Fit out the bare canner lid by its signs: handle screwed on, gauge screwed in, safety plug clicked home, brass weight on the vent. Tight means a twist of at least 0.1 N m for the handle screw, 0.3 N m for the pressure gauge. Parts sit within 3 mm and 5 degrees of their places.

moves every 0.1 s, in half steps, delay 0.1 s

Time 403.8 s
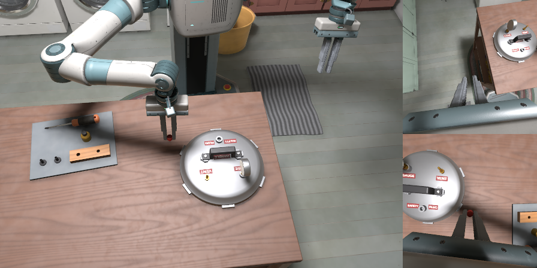C558 R481753406500599486401499488018e402698435 L607718453497593464400494493017e665673538

R621506520514456504500
R619506520514456504500
R619508520514456502500
R615510521514460502500
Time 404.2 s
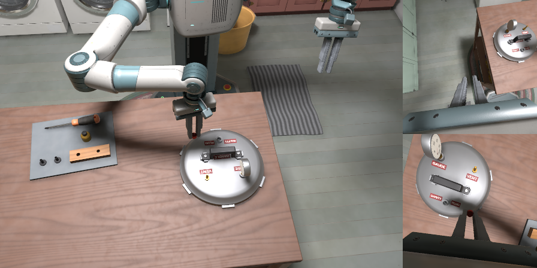C558 R502753409500600494407498463018e421698428 L607718453497593464400494493017e665673538

R599514518510472501500
R577516515506484500500
R545514508
R522508504
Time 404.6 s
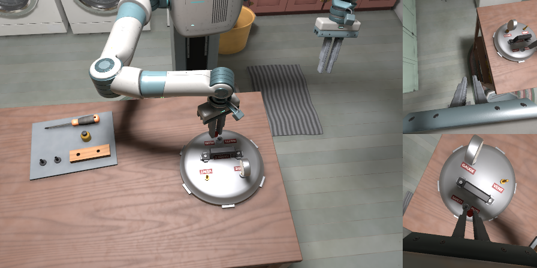C558 R518756412499600500414499449018e436699425 L607718453497593464400494493017e665673538

hold
hold
hold
hold
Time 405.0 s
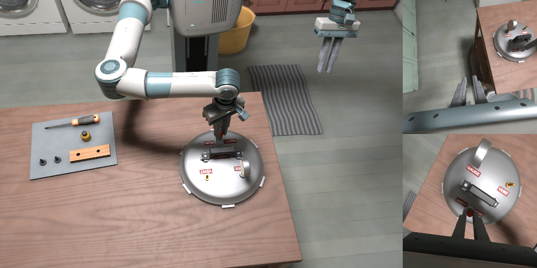C558 R520756412500600500414500449018e437700425 L607718453497593464400494493017e665673538

hold
hold
R493502502
hold
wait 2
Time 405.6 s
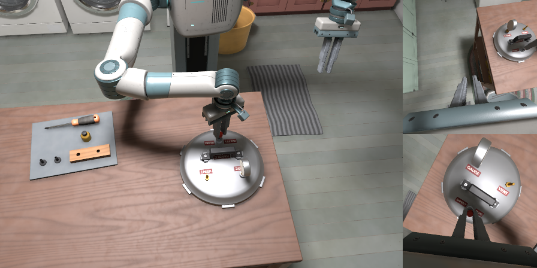C558 R519756412500600500414500449018e436700425 L607718453497593464400494493017e665673538

hold
R498514501
R499526502
R499534504
R499530502
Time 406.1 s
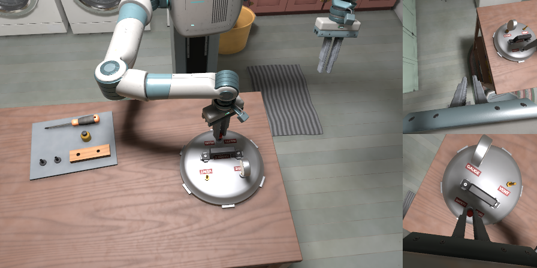C558 R520759412500600500414500449018e436701425 L607718453497593464400494493017e665673538

R499524502
R498518501
R498512501
hold
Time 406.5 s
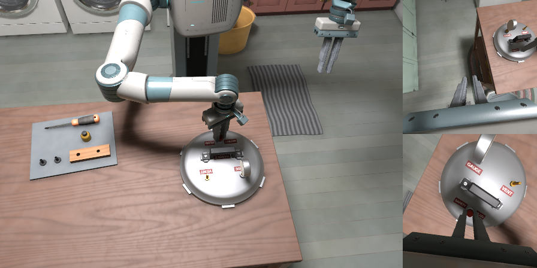C558 R520762412500600500414500449018e436703425 L607718453497593464400494493017e665673538

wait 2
R498512501
R498520501
R498528501e500506500
R498534501
R498534501
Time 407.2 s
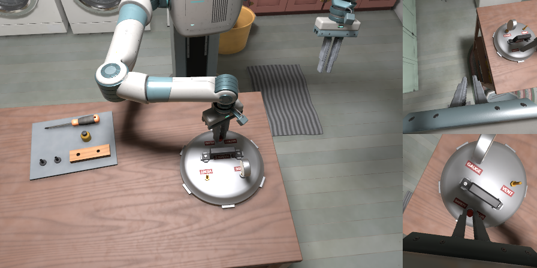C558 R520763412500600500414500449018e436703425 L607718453497593464400494493017e665673538

hold
hold
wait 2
R498524501
R498516501
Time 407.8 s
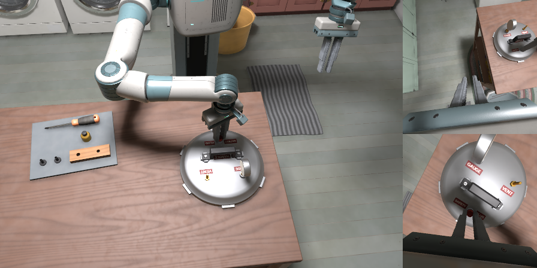C558 R520763412500600499414500449018e436703425 L607718453497593464400494493017e665673538

R498506501
R498498501
R498496501
hold
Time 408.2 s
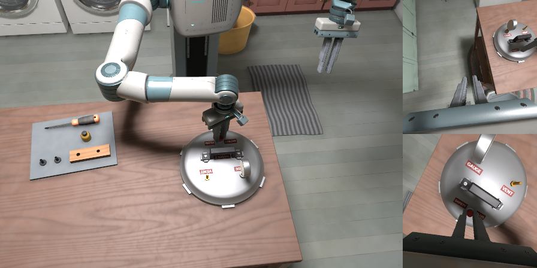C558 R520763412500600500414500449018e436703425 L607718453497593464400494493017e665673538

hold
R498496501500500500518
hold
hold
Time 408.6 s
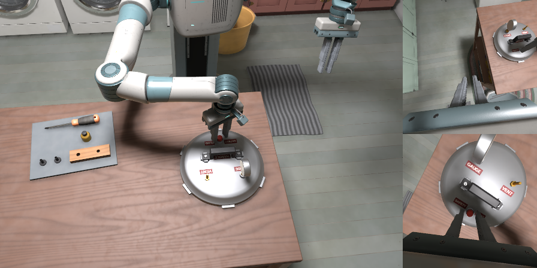C558 R520762412500600500414500449036e436702425 L607718453497593464400494493017e665673538

hold
hold
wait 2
R498478501
R489456501498502499500
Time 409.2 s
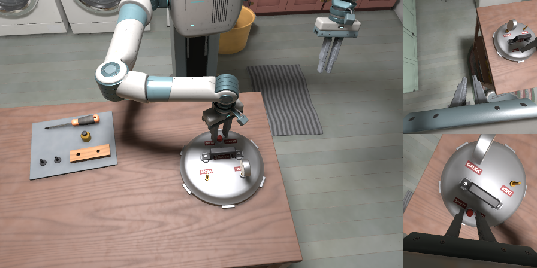C558 R520762412500600500414500449036e436702425 L607718453497593464400494493017e665673538

R456448503492510498500
R414458504486520498497
R381474505482528497500
R364486507483532495500
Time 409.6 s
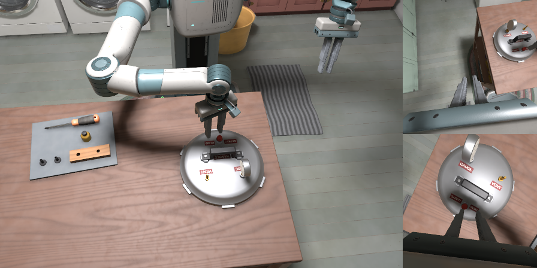C558 R509754412501600493410498457033e424697427 L607718453497593464400494493017e665673538

R360492506483532495500
R359496508485534496500
R359498508484534498500
R357498507486534498500e373496565
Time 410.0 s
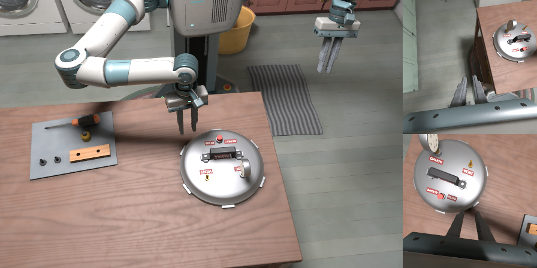C558 R486753413501599483403497475033e401698435 L607718453497593464400494493017e665673538

R357498507486532498500
R357498507486532496500
R357502509488532497500
R357502509490534497500
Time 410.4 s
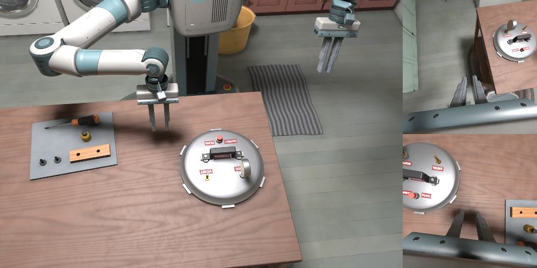C558 R462752414500597475400498494033e380698449 L607718453497593464400494493017e665673538

R356502511490534499500
R358502511492534500500
R356504511492534500500
R356506511494534500500
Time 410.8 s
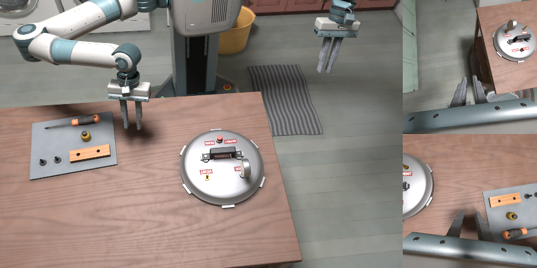C558 R438752416495595471401499514033e363700466 L607718453497593464400494493017e665673538

R356506511494534500500
R358508511494532500500
R360518512496530501500
R368528512495526503500
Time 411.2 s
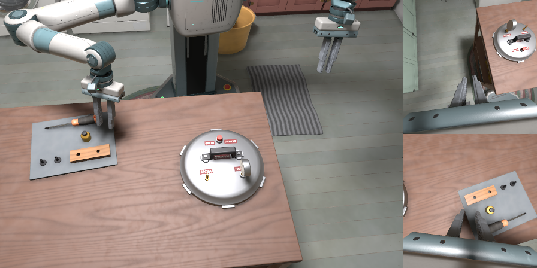C558 R414754417490594469405501532033e351702485 L606718453497593464400494493017e665673538

R392540510497520503500
R424544506
R457532505
R481518503
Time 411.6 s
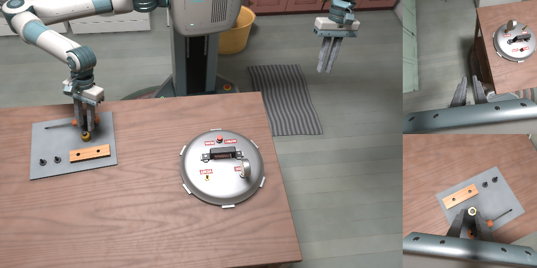C558 R399760418486594469408500540033e346702497 L606718453497593464400494493017e665673538

hold
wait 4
R501500502
R504500501
hold
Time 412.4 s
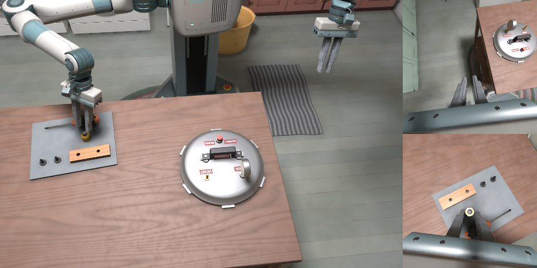C558 R398761419486594469408500540033e346702498 L606718453497593464400494493017e665673538

hold
hold
R498516499
R495532495
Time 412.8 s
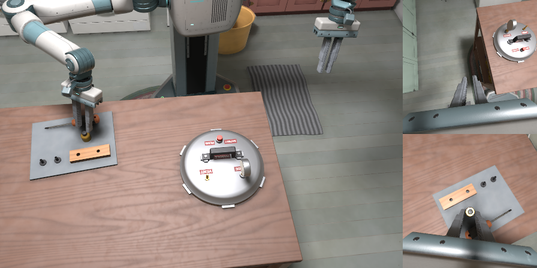C558 R399761418486594469408500540033e346703497 L606718453497593464400494493017e665673538

R493538494
R494532492
R497520495
hold
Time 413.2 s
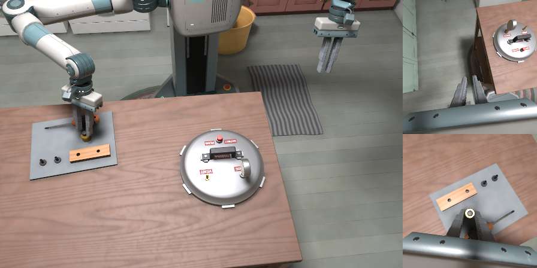C558 R398766417486594469408500540033e346703497 L606718453497593464400494493017e665673538

hold
hold
R499500502500502500467
hold
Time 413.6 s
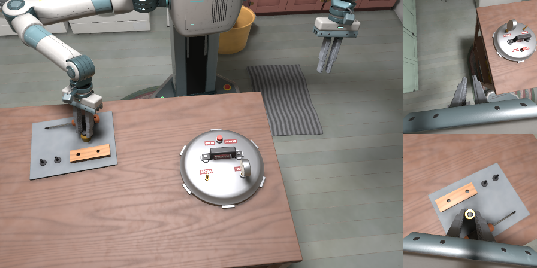C558 R398767417486594469408500540032e346703497 L606718453497593464400494493017e665673538

hold
hold
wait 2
R501478502
R504454501
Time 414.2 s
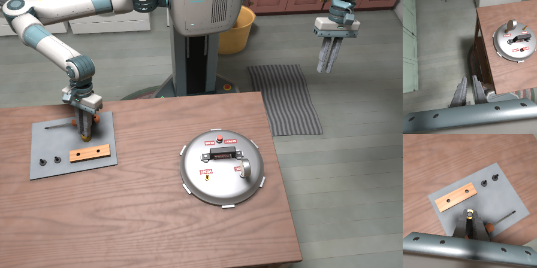C558 R398767417486594469409500541016e346703497 L606718453497593464400494493017e665673538

R513420497500496500500
R527400493500494500500
R553400481500488500500e524482440 Le499498498
R580414472502484501500
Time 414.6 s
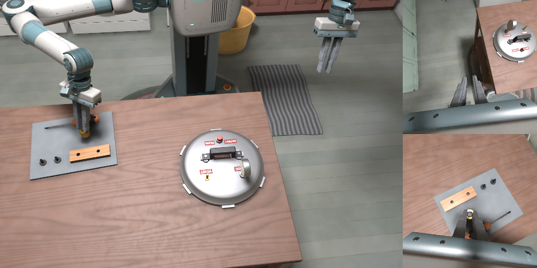C558 R400754416487594469408500539016e348702493 L606718453497593464400494493017e665673538

R604442462502478501500
R617468457502476501500
R624486455502474499500
R626492455501472498500e566484400
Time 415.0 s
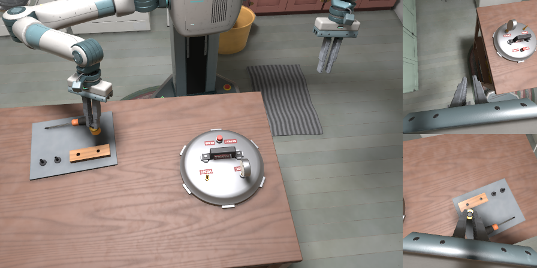C558 R414745410490594469404499529016e354699480 L607718453497593464400494493017e665673538

R626496455501472498500
R626496455500472500500
R626498455500474500500
R628498454500474500500
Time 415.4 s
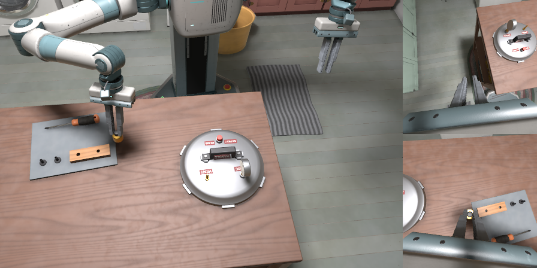C558 R438744401496595469401499512016e369697459 L606718453497593464400494493017e665673538

R627500453499474498500
R627500453499472498500
R626502455499472498500
R626502455498472499500e599492432
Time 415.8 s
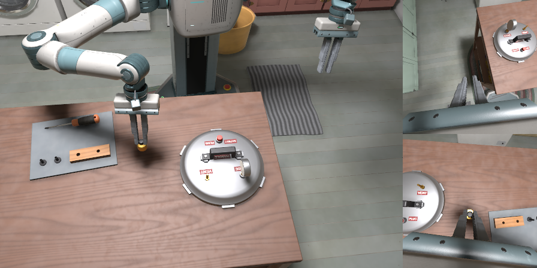C558 R459744393501595469400500496016e384697446 L607718453497593464400494493017e665673538

R626502455496474499500e600490438
R627502453496474499500
R627504453496474499500
R625504453496472499500
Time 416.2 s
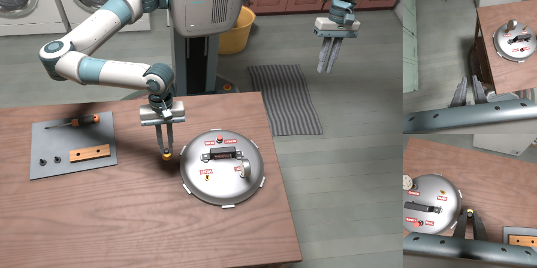C558 R481744385506595469402500481016e401696435 L607718453497593464400494493017e665673538

R624506455496474499500
R619508458496476499500
R601512465496482499500
R576516473
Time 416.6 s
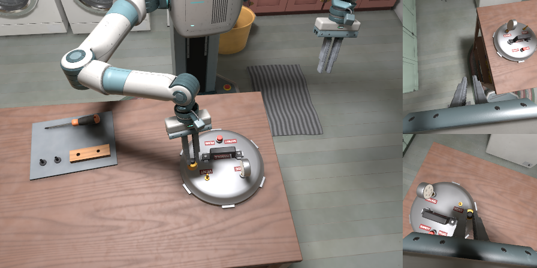C558 R501745377510594469406499467016e418696429 L607718453497593464400494493017e665673538

R543512485
hold
R502502499
hold
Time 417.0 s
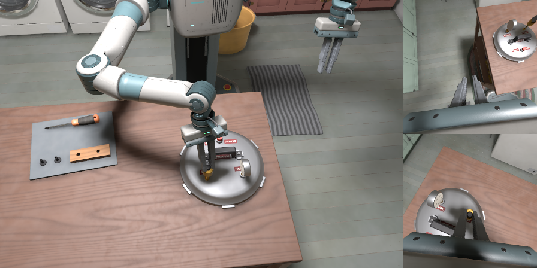C558 R509747374512594468407499464016e423697427 L607718453497593464400494493017e665673538

hold
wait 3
R496498501
hold
hold
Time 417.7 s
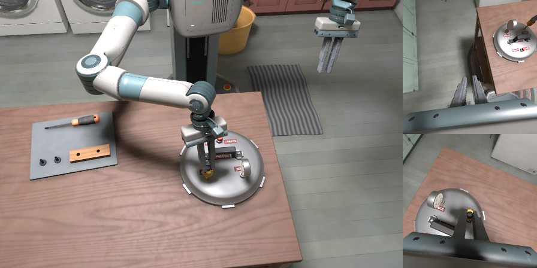C558 R509747374512594468407499464016e423697427 L607718453497593464400494493017e665673538

hold
R498504501
R498508501
R498516501
R498520501
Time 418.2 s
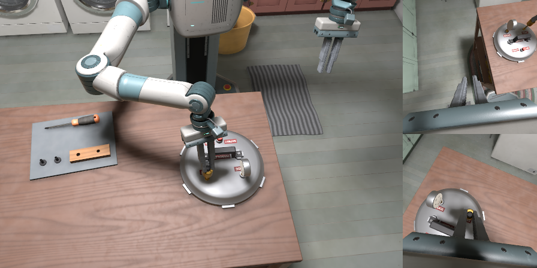C558 R509748374512594468407499464016e423698427 L607718453497593464400494493017e665673538

R498522501
R498520501
R499516502
R499514502
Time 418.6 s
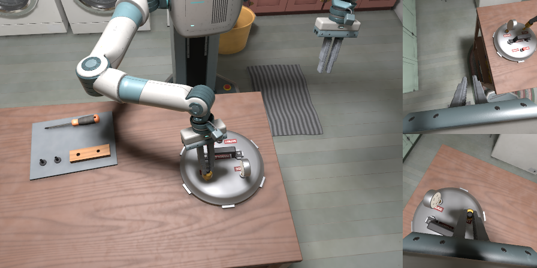C558 R509752374512594468407499464016e423700427 L607718453497593464400494493017e665673538

hold
hold
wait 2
R498504501
R498510501
